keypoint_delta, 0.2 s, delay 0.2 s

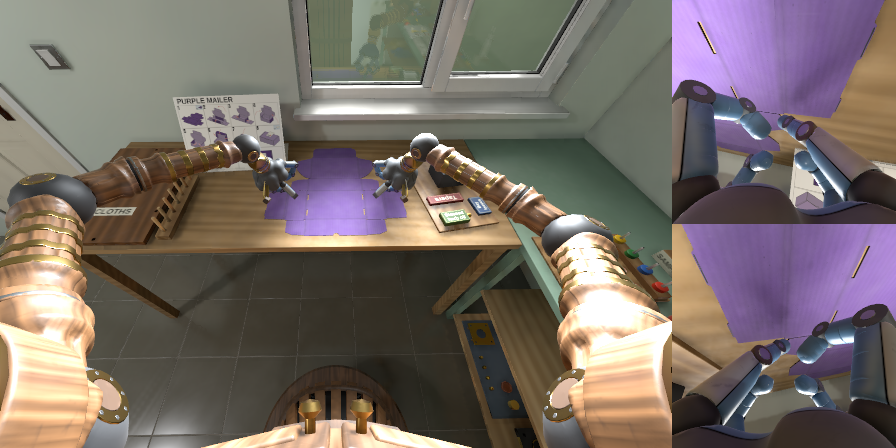R 201 702 729, -22 91 35, -67 -40 63, 15, tips 0 0 179, 34 0 132, 0 34 132, -34 0 132. L -206 701 724, 21 91 36, -66 40 -64, 15, tips 0 0 179, 34 0 132, 0 -34 132, -34 0 132. Base. Head 0 52. Camera 1561, 0 79 61, 100 0 0

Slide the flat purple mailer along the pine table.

R500525532497497507503500501t500500500i500500500m500500501r500500500 L500525531499499502498499502t500500500i500500501m500500500r500500500 B500500500 E499500
